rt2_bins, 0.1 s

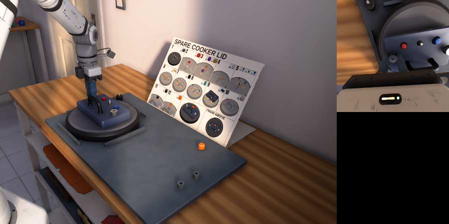R 614 152 97, 0 0 -100, -43 -90 0, 24. Base. Camera -113 -517 557, 79 38 -48, 45 -89 3

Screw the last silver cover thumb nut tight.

0 128 127 128 127 129 86 254 128 128 128
